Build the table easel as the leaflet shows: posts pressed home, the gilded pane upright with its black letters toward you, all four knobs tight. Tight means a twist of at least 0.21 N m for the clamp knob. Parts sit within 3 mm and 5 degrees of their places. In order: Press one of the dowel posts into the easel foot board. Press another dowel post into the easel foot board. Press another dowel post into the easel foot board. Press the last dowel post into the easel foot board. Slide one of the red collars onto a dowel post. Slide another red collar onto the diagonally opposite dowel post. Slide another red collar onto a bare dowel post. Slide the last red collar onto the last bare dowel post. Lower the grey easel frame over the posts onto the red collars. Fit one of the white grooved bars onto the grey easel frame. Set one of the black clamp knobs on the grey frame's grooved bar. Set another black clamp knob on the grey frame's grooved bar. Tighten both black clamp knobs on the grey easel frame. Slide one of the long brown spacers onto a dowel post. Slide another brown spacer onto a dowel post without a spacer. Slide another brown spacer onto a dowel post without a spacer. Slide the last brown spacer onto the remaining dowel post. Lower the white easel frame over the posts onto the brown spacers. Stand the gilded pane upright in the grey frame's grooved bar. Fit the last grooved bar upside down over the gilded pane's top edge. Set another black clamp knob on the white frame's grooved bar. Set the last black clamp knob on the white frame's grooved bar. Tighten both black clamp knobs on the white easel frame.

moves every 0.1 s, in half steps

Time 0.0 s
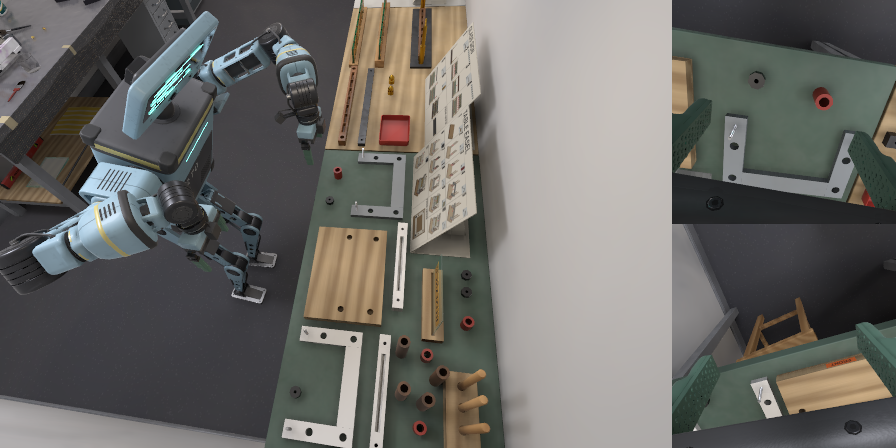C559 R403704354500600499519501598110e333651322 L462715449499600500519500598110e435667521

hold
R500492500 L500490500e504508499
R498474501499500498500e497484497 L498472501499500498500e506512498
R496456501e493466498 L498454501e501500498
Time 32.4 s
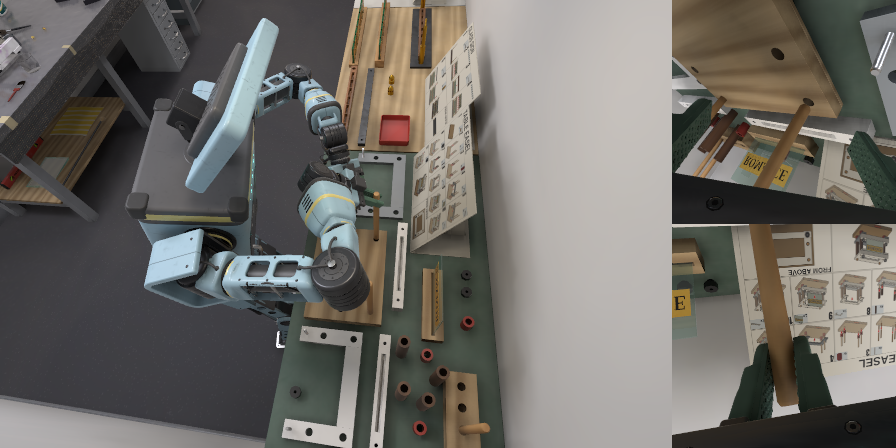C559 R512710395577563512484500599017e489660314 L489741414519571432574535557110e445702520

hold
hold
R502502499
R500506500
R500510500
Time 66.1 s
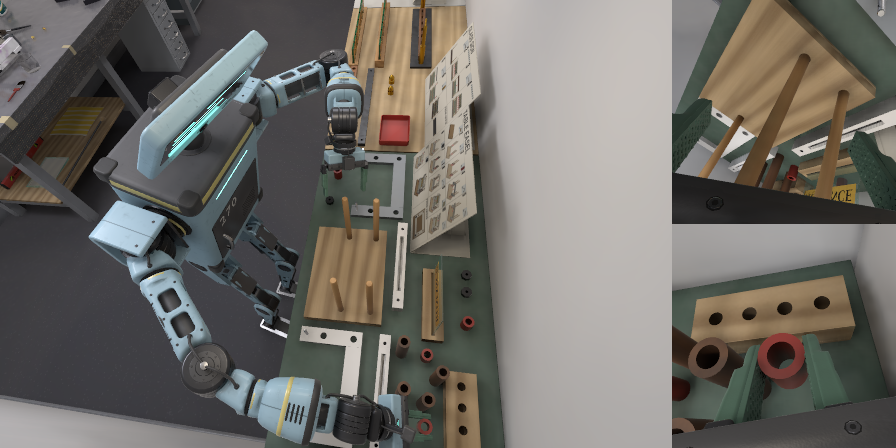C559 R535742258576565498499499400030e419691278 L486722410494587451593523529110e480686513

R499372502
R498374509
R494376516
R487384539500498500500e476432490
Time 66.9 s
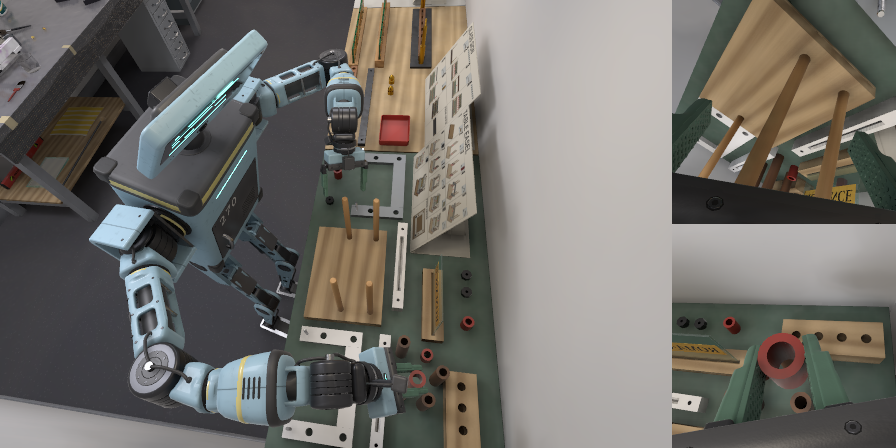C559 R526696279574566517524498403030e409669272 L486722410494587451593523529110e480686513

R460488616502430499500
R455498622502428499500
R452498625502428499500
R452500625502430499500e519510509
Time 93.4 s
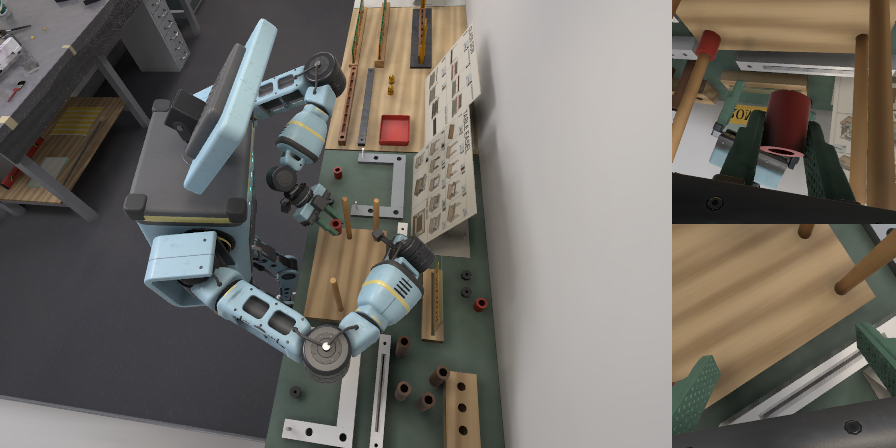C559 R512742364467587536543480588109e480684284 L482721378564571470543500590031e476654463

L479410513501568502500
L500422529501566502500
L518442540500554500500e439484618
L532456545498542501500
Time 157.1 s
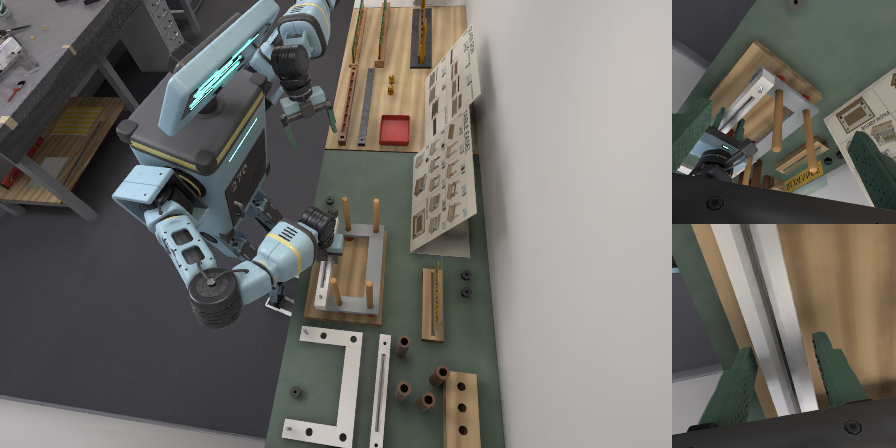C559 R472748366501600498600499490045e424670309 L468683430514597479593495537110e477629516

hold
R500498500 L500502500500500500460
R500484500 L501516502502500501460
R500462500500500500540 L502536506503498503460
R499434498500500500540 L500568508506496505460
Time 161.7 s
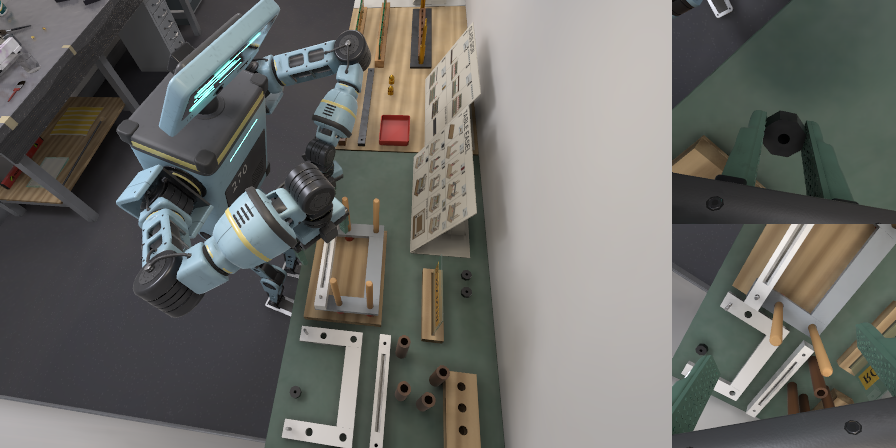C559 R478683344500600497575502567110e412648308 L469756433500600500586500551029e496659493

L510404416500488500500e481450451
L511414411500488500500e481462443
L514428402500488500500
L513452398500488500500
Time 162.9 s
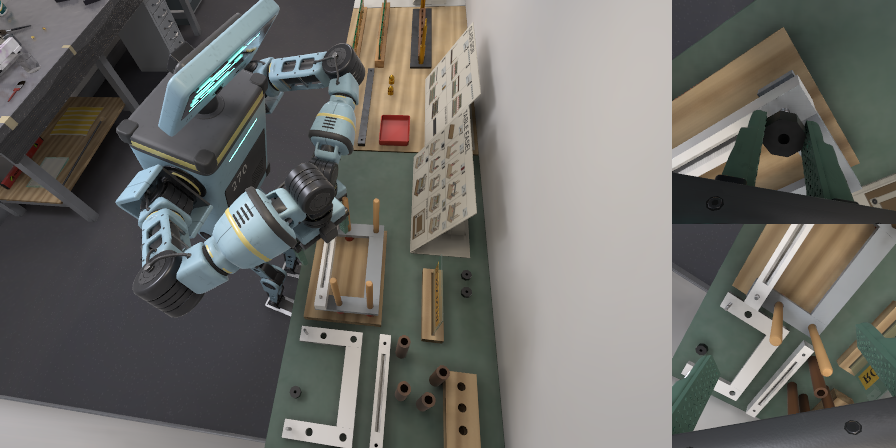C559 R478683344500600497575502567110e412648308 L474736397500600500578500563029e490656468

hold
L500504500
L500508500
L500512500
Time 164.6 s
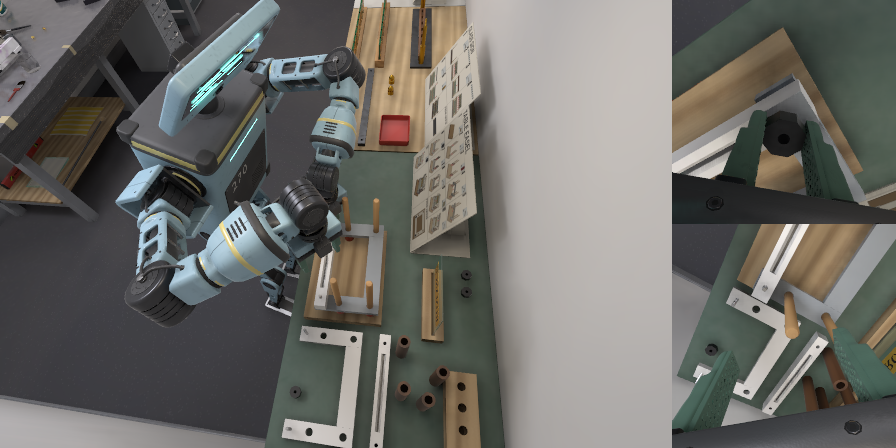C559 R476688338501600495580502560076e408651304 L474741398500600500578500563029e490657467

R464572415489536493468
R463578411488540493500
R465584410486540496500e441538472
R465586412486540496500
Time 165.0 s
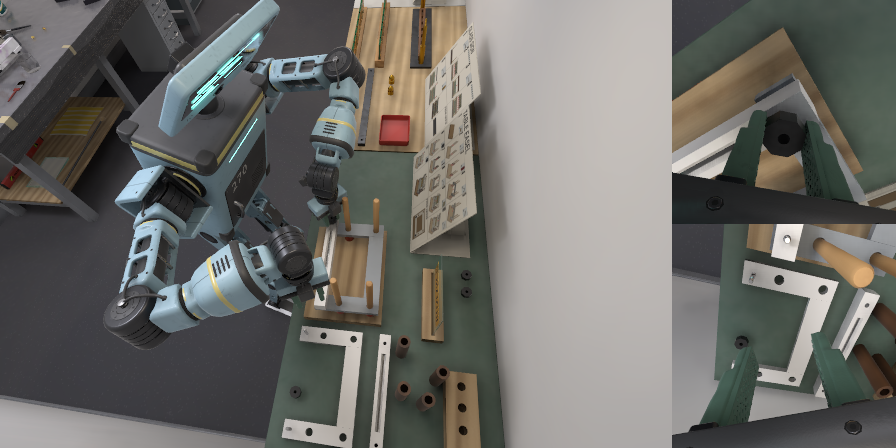C559 R467707316504599484595501531044e394660297 L474741398500600500578500563029e490657467

R465588417486540496500
R464592421487540498500
R466594422487540500500
R467596424487540500500
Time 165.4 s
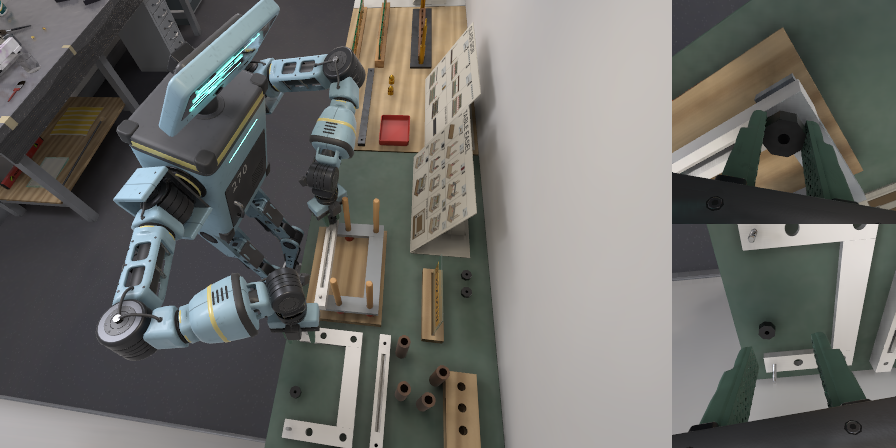C559 R460727299499597474600501500044e385669293 L474741398500600500578500563029e490657467

R469596430485538500500
R470592434486536502500e495522497
R475578443488532502500e498516499
R479562456492524500500e502514499
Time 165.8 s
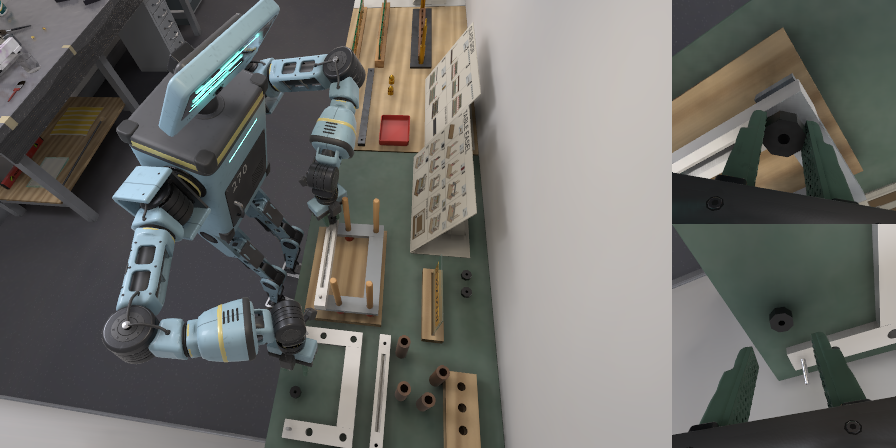C559 R454746285491594467597500475044e383675292 L474741398500600500578500563029e490657467

R485544471494516502500
R493526483496510501500
R498510492
hold
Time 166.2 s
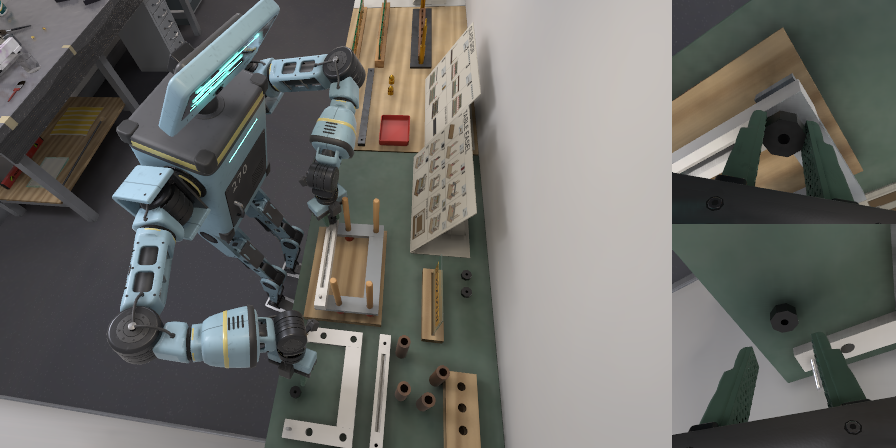C559 R452751282489593465595500469044e384677292 L474741398500600500578500563029e490657467

hold
R499512496
R497526490
R494542487
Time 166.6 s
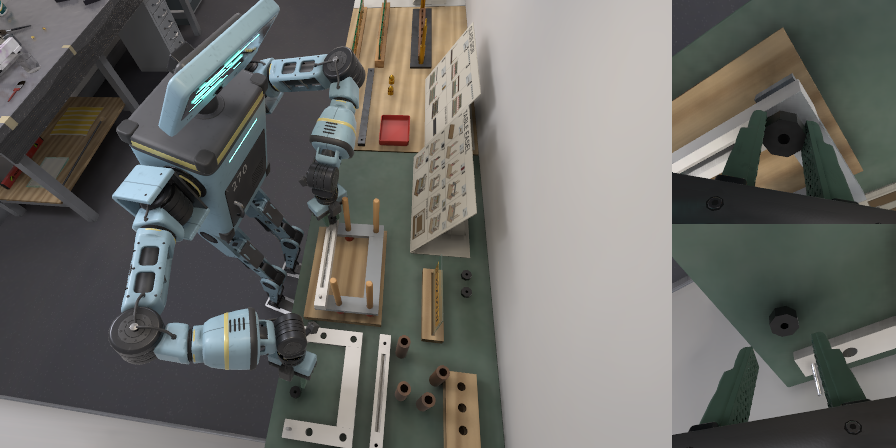C559 R452754281489593466595500469044e384678292 L474741398500600500578500563029e490657467

R493550483
R495548483
R495542485
R497540489
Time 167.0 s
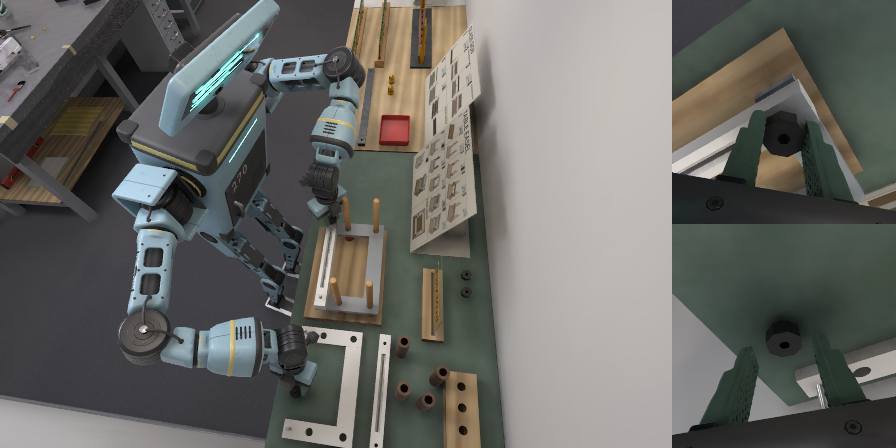C559 R451765277489593466595500469044e386681292 L474741398500600500578500563029e490657467

R497538489
R497528489
R496520493
R499510496
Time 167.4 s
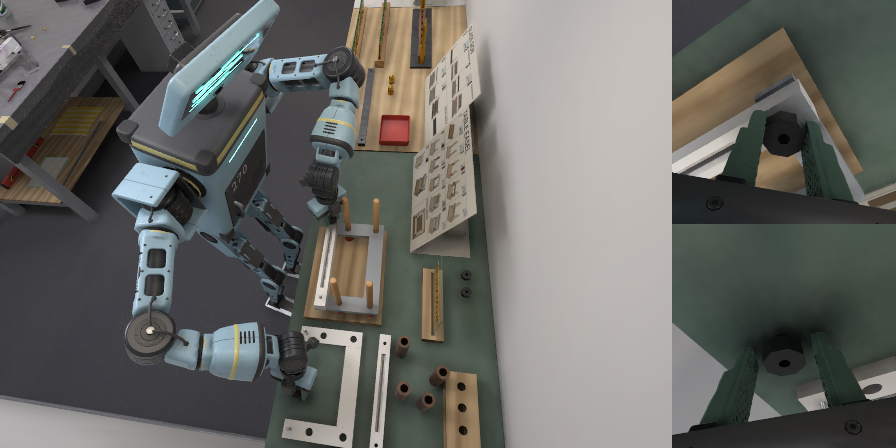C559 R450771276489593466595500469044e387683292 L474741398500600500578500563029e490657467

hold
hold
hold
R500500500500500500460
R500500500500500500460
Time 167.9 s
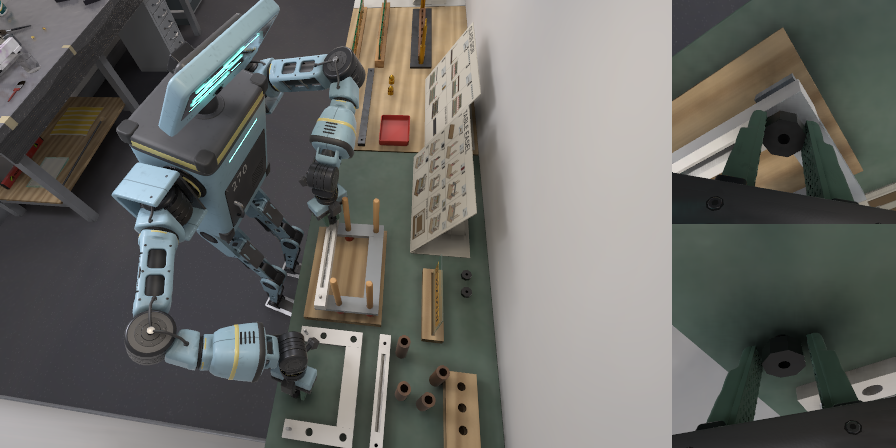C559 R450771276489593466595500469030e387683292 L474741398500600500578500563029e490657467

R500500500500500500462
hold
R500490500
R500474500
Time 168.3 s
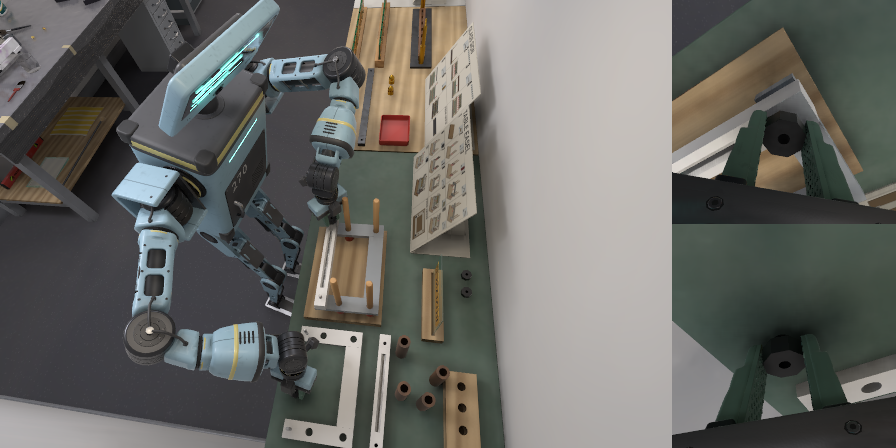C559 R450769276489593466595500469029e387683292 L474741398500600500578500563029e490657467

R496452516500498500500
R490432543500494500500
R484426574500480500500
R480434600500460500500e458480498
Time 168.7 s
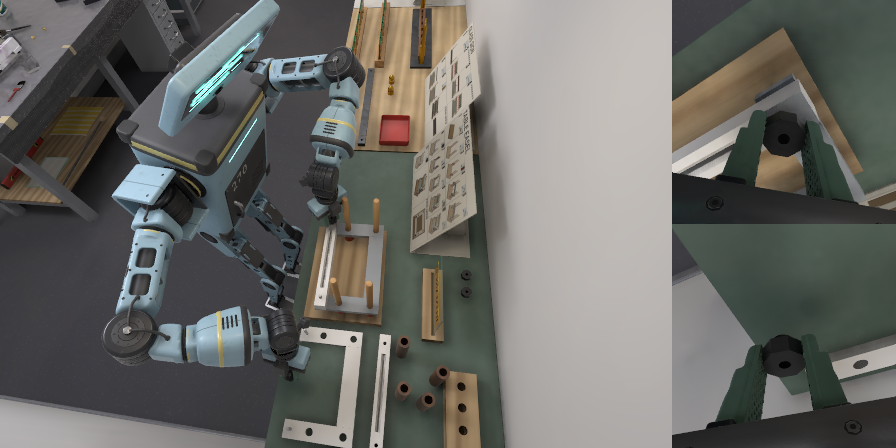C559 R448755287494593464598499480029e380680292 L474741398500600500578500563029e490657467

R486442615501446502500
R500440619501436502500
R524438614501432502500
R549440608501432502500
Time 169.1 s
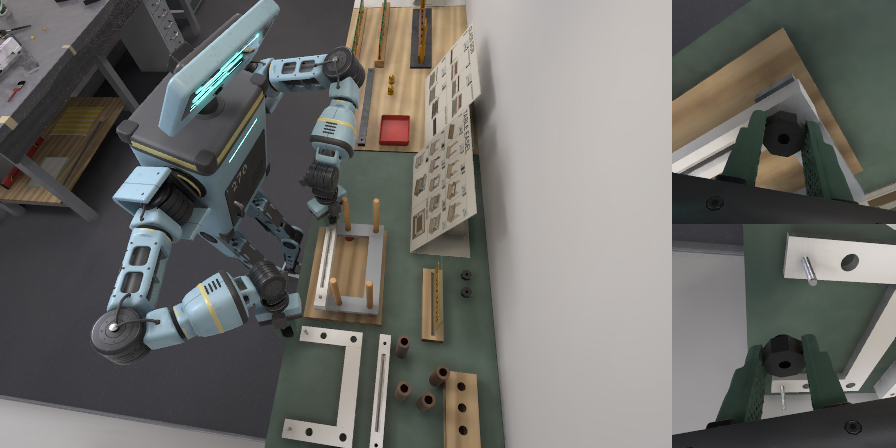C559 R450741312510593464596500527029e377676292 L474741398500600500578500563029e490657467

R568442603501436502500e573462507
R580444593502440499500e585454518
R577458577502456499500
R564486560502476499500
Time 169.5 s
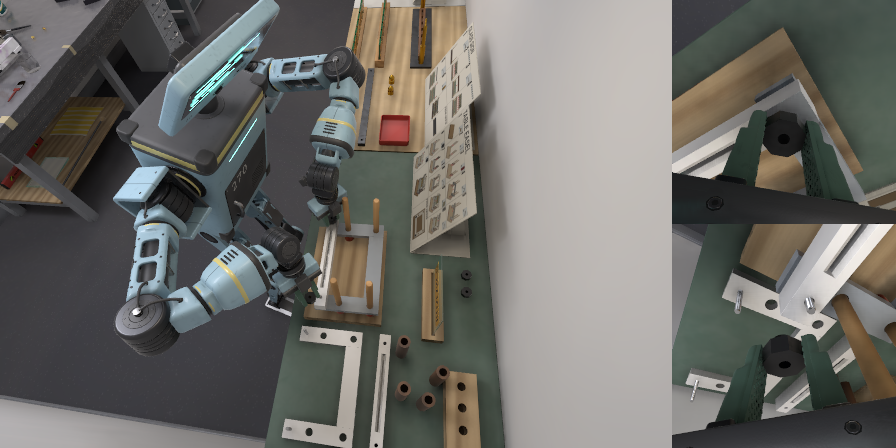C559 R466731331521593471579501561029e394668295 L474741398500600500578500563029e490657467

R539512539500490500500
R517522516
R503520503
hold
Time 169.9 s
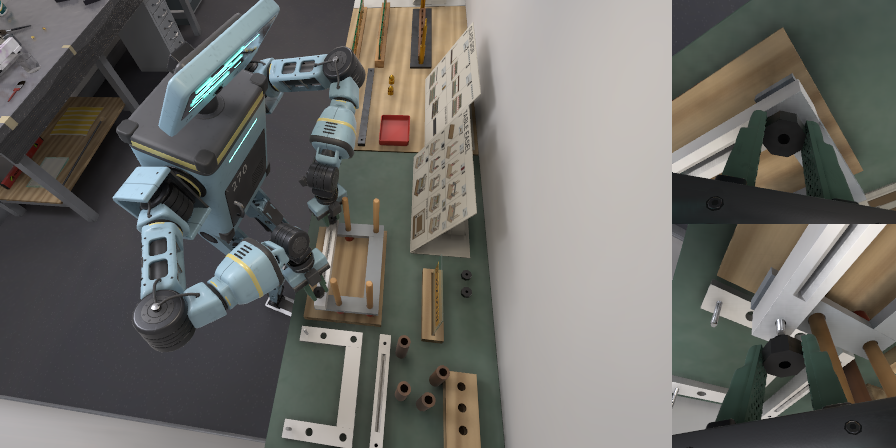C559 R469735335522593471577501563029e402668297 L474741398500600500578500563029e490657467

R499502498
hold
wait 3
R500504500
R500508500
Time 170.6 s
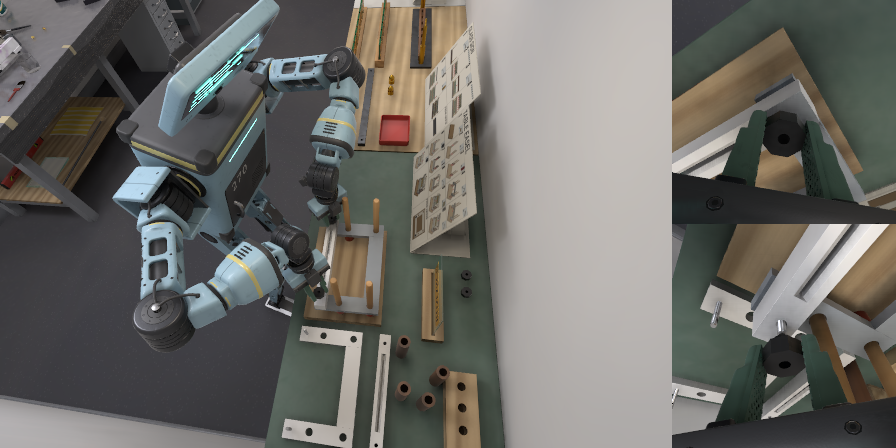C559 R469736334522593471577501563029e402668297 L474741398500600500578500563029e490657467

R500510500500498500500
R500512500
R500512500
R500510500
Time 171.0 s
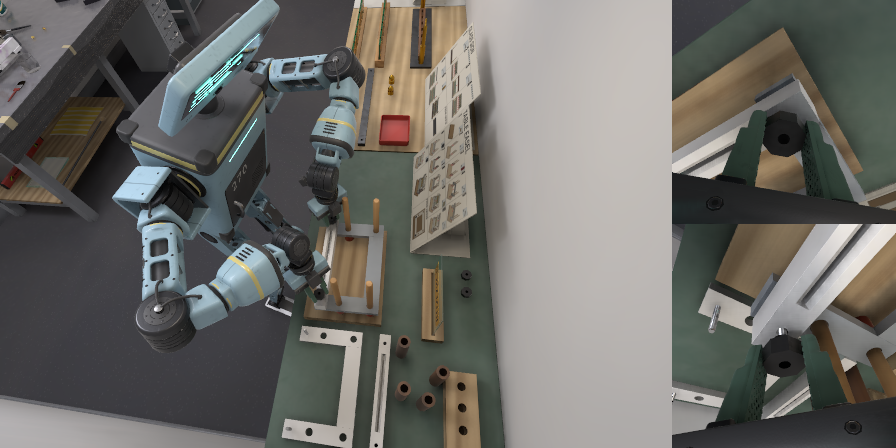C559 R469738334523593472577501564029e402670297 L474741398500600500578500563029e490657467

R500510500
R500510500
hold
R500500500
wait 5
R500500500500500500515 L500500500500500500515
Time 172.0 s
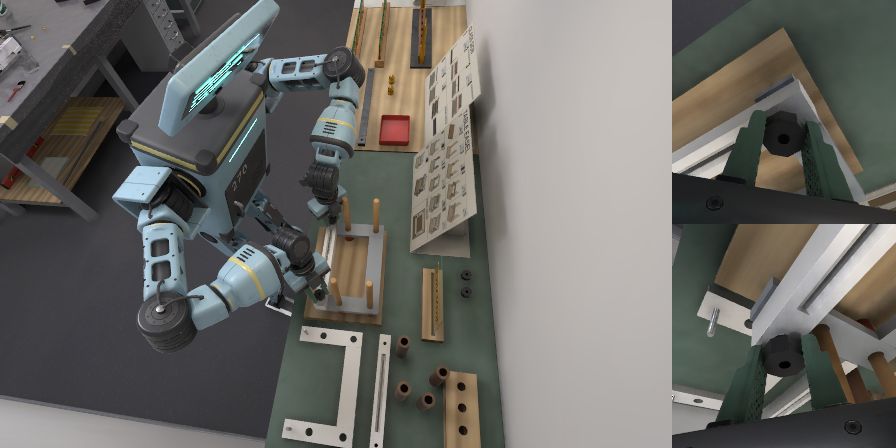C559 R469740334523593472577501564029e402670297 L474741397500600500578500563029e490657467

hold
hold
hold
hold
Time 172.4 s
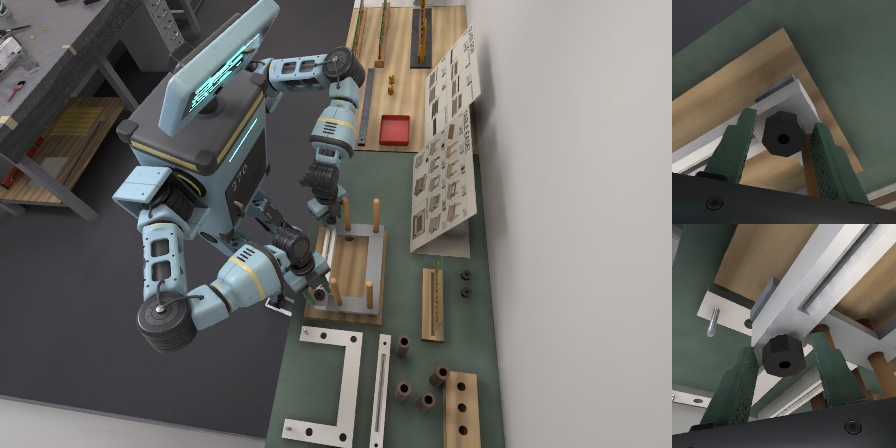C559 R469740334523593472577501564044e402670297 L474741397500600500578500563044e490657467

R497492503 L500490500
R493476506 L500472500
R488454510 L494448502500500500503
R481432514500500500503 L488426502500498500500
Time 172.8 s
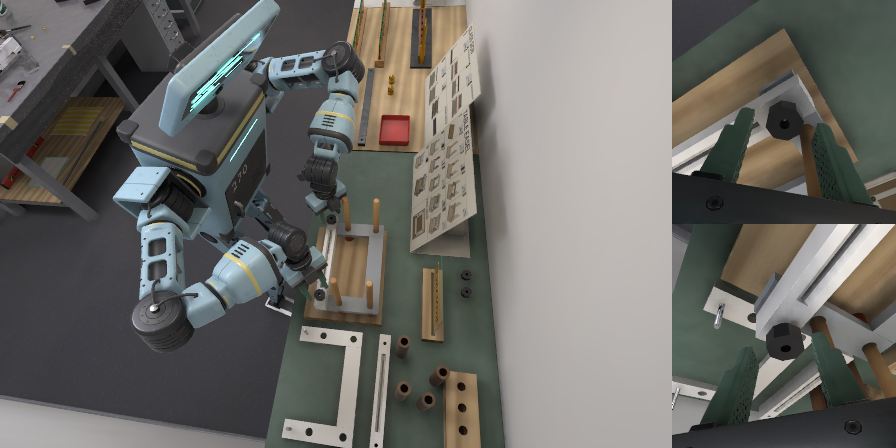C559 R468734336523593472577501564044e401668297 L474735398500600500578500563047e490654468

R461424497502510501500 L466436504500482500495
R440430466503526503495 L436472509500456500500e478458490
R430446448506544505500 L428498509500440500500e476462482
R434458447507558504500 L441504505500434500500e475466480
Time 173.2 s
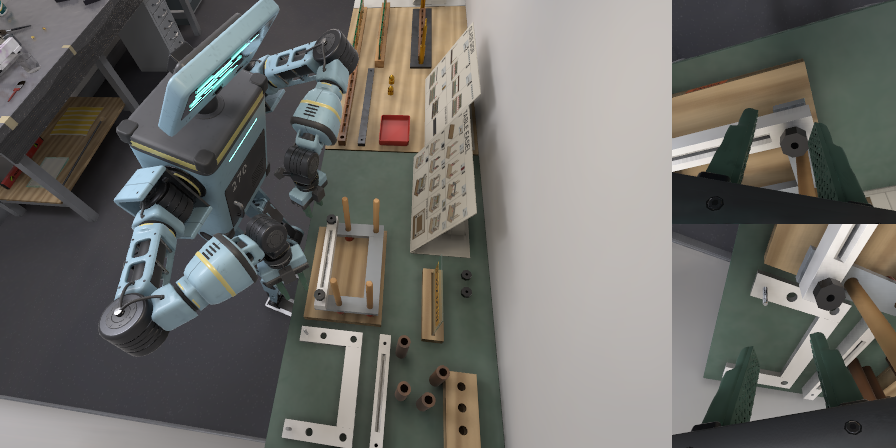C559 R454718328514594470590500544042e389665294 L461727399500600500552500585042e486645467

R443466455509566503500 L454504506500430500500
R451472462509568503500 L461504508500430500500
R462478470509568502500e472500498 L460502506501430502500
R472484477511566501500e479494500 L459504504501430502500
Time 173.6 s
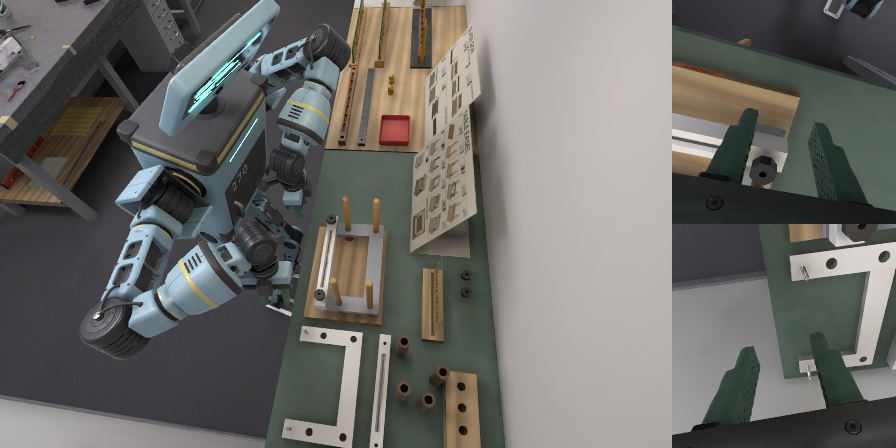C559 R445712321499596474600499494042e380666293 L452727400500600501501499600042e480639463

R483490484510566499500 L466504504500430500500
R493498492508566498500 L472502504500430500500e469466488
R506508500508566498500 L478502504500430500500e472470490
R517512509509566495500 L484502503500430500500e470470490
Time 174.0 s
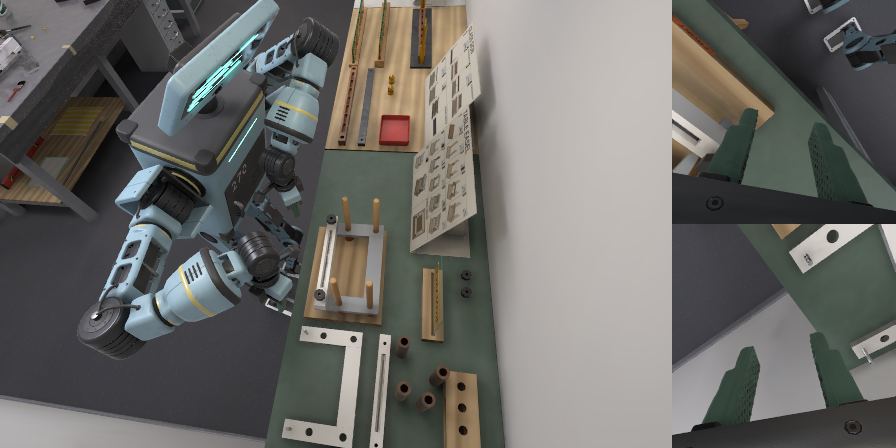C559 R444713320491598483585498447042e379666293 L446728401500600501450499587042e474632460

R528520517508566493500 L490504501498430501500
R538526522506564492500 L494502500500432500500
R547530530506564492500 L500500500500432500500
R554534534506566492500 L508502498500430500500
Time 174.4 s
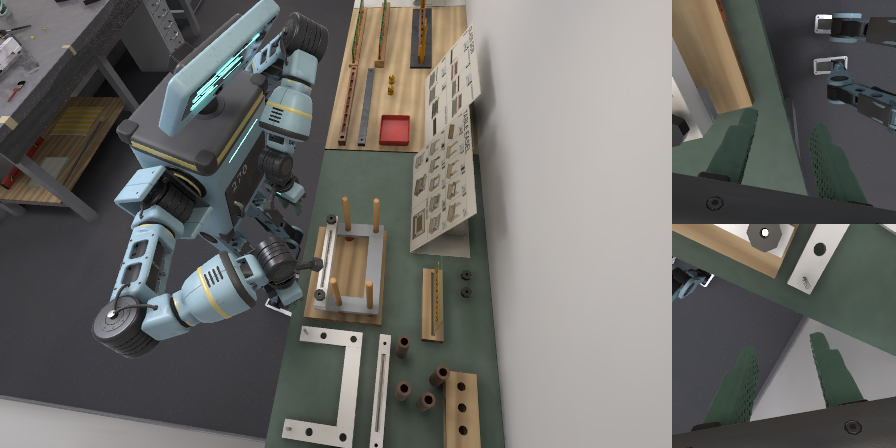C559 R453719325492599493549498413042e386666294 L445728401500600501413500550042e468627458

R556536535503566491500e549494510 L514502498500430500500
R556538533502564491500e547494511 L520502498498430501500e497496503
R550534529502558491500 L527502498500432500500e504500505
R543530525502548491500 L530502497500432500500e510506505
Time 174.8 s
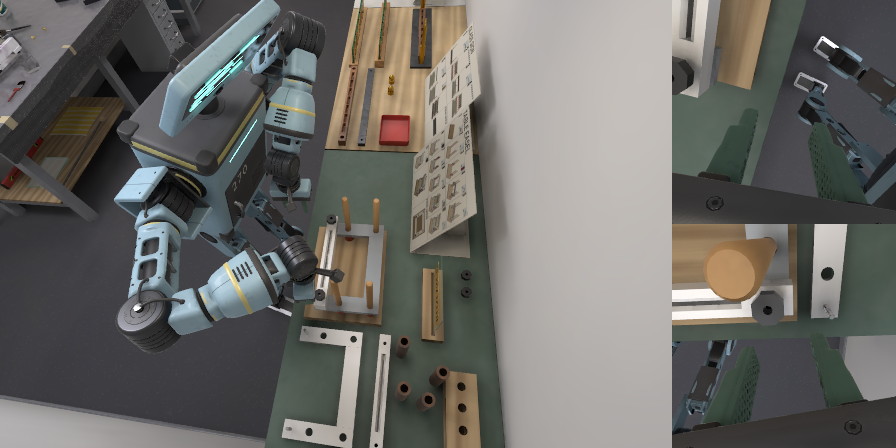C559 R464727333497600497505497400042e397665296 L450729401500600501400500499042e466626458

R532516517500536492500 L536498494499430498500e507504504
R520512511499522496500 L538502495500430500500e503500503
R511506507499512498500 L541502496500430500500e507504504
L542502494500432500500e512508505
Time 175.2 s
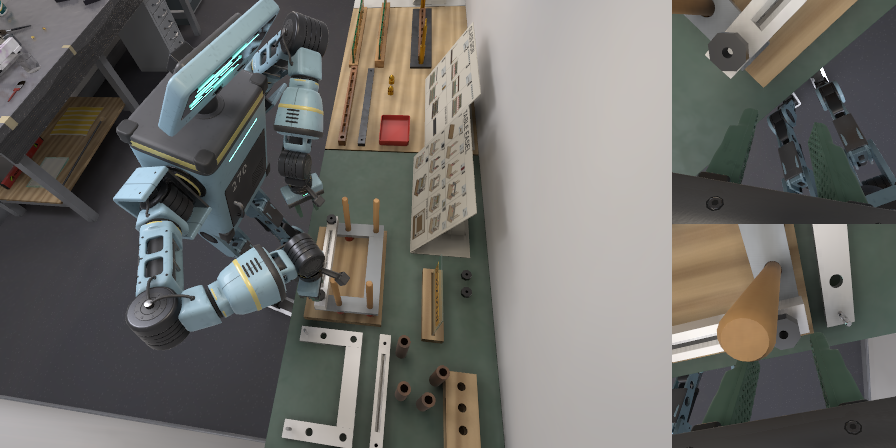C559 R468729335500600497490497401042e401665297 L459729399499600501414500448042e468626459

L542500494500432500500e506502505
L540500494500432500500e511510503
L540500494500430500500e509508503
L541502496500432500500e504504501
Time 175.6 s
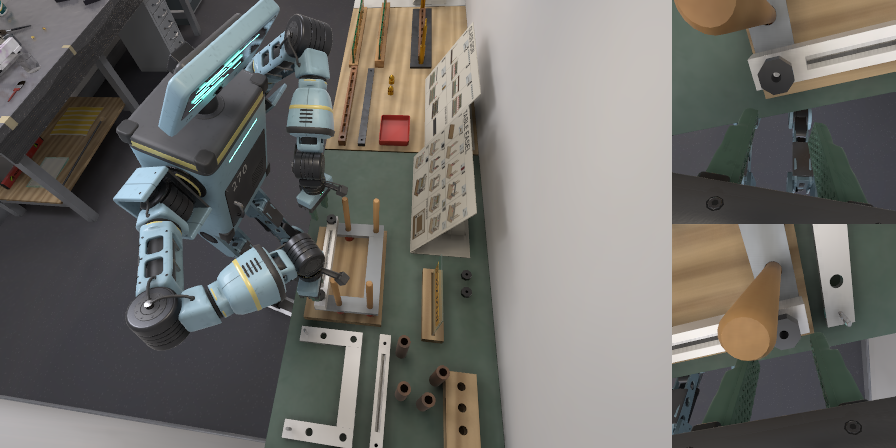C559 R468729335500600497490497401042e401665297 L468729398499600501452500412042e470628460

L539502497499438498500e509508502
L532500495499448498500e507506502
L522502498500462500500
L512500498500476500500
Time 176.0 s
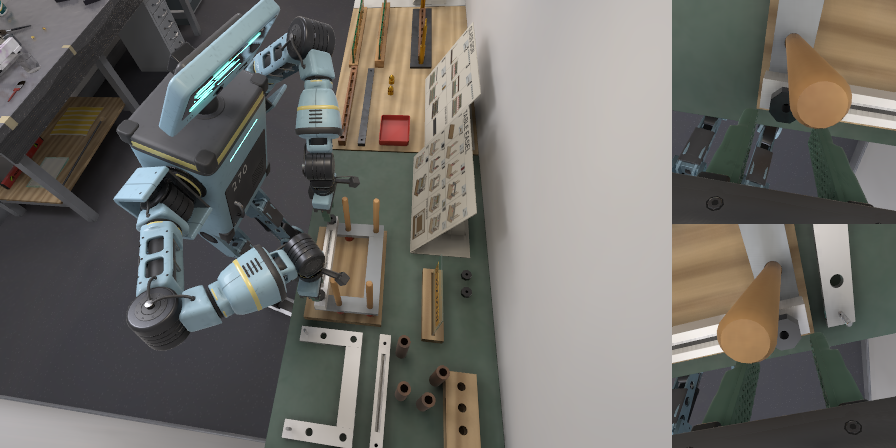C559 R468729335500600497490497401042e401665297 L474730398499600501486500401042e471630460

L508498498500486500500
R500500500
hold
hold
R500502500 L500502500
